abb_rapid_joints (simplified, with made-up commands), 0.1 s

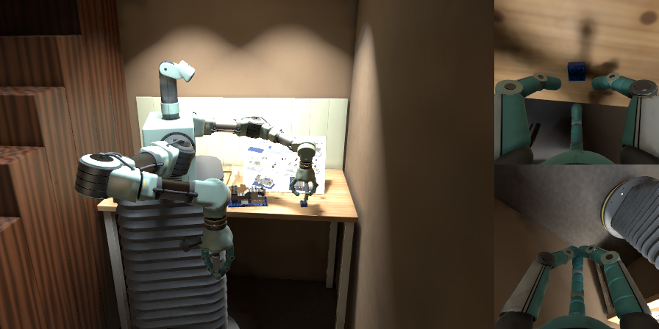R joints 68 124 -82 134 -115 87 83, 148 -518 170, 1 -1 -100, 14 99 0, 0, tips 0 -5 147, 7 6 146, -6 6 147. L joints 81 24 -98 67 -120 91 39, 598 166 53, 0 0 -100, 93 37 0, 50, tips 0 33 134, 29 -17 134, -29 -17 134. Torso joints 409. Base. Camera 107 -1402 810, 13 93 -34, 99 -14 -1
T_ROB_R: MoveAbsJ [67.8,123.9,-82.3,134.1,-114.6,87.1,83.4], v10, fine, tool0;
T_ROB_R: g_MoveTo 0.0;
T_ROB_R: Set_thumb [0.0,-5.4,146.8];
T_ROB_R: Set_index [7.0,5.9,146.2];
T_ROB_R: Set_middle [-6.3,5.9,146.8];
T_ROB_L: MoveAbsJ [81.3,23.6,-97.9,67.2,-120.0,91.0,39.5], v10, fine, tool0;
T_ROB_L: g_MoveTo 50.5;
T_ROB_L: Set_thumb [0.0,33.1,134.1];
T_ROB_L: Set_index [28.8,-17.0,134.2];
T_ROB_L: Set_middle [-28.8,-16.5,134.2];
Set_torso [408.9];
Set_base [0.0,0.0,0.0];

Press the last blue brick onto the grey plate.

T_ROB_R: Set_thumb [0.0,-2.5,144.7];
T_ROB_R: Set_index [2.3,4.1,144.1];
T_ROB_R: Set_middle [-1.9,2.5,144.5];
T_ROB_L: MoveAbsJ [78.5,22.5,-97.5,64.1,-120.3,88.8,40.7], v150, fine, tool0;
T_ROB_L: Set_thumb [0.0,32.9,134.1];
T_ROB_L: Set_index [29.3,-17.6,134.2];
T_ROB_L: Set_middle [-28.7,-16.5,134.3];
Set_base [-0.1,0.0,0.0];
